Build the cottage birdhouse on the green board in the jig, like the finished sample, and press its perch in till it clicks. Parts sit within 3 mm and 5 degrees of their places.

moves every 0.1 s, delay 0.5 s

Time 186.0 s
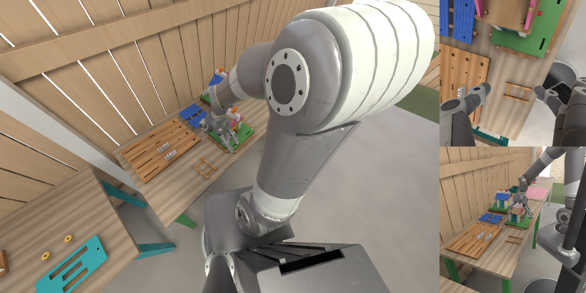C558 R491652363488599511590516459090t500442676i530622659m500556678r470624657e529521287

R450513496500473496500
R451516496500473495500e474517528
R452519496499473495500e471520529
R455524498498474496500e468524529
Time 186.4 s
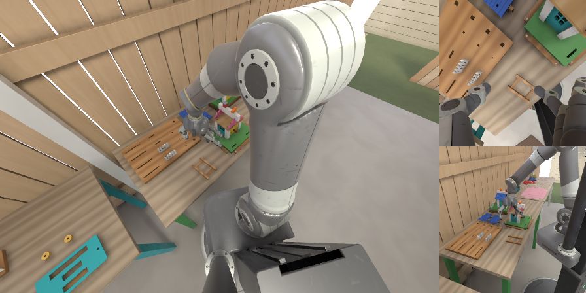C558 R469654360491599509600509501090t500442676i530622659m500556678r470624657e520523295

R458529498498475496500e467527528
R469533499499481496500
R481533499499488498500
R492524500499494500500
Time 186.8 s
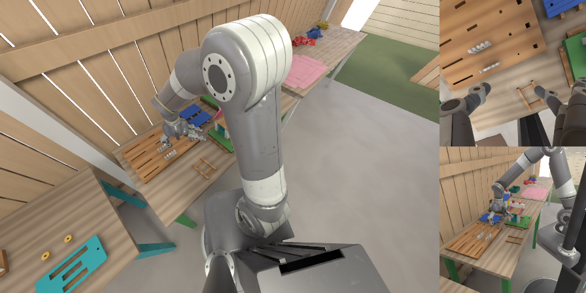C558 R447660358497600506591501542090t500442676i530622659m500556678r470624657e508531307

R499513501
R501506500
R501504499
R500502500501500500500
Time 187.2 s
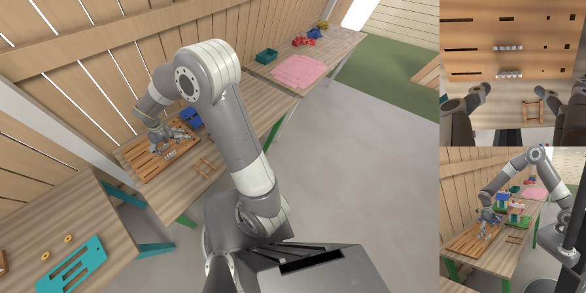C558 R432672357502600502573497568091t500442676i530622659m500556678r470624657e497540316

hold
hold
R501504500
R501509500t500504500i500503497m500496500
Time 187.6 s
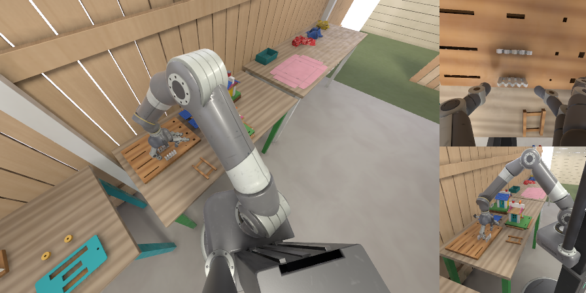C558 R430680357502600501569497572091t500442676i530622659m500556678r470624657e492545319

R501515500t500512500m500488500
R500517501m500488500
R501515500t500503500i500503498m500495500
R500509500t500513498i500500499m500481497r500495504
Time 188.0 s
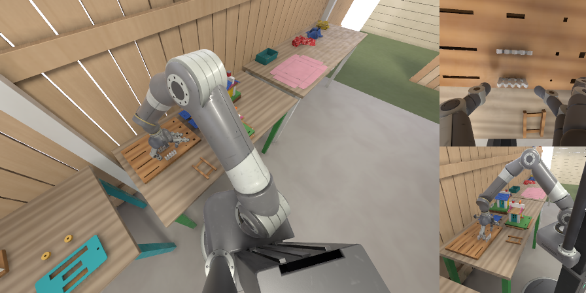C558 R430680357502600502569497572091t500442676i530622659m500556678r470624657e492545319

Rt500524495i500496503m500465491r500493506
R500501500t500531492i500492506m500455485r500493506
Rt500527494i500492506m500460488r500492506
Rt500525495i500492506m500464490r500492506
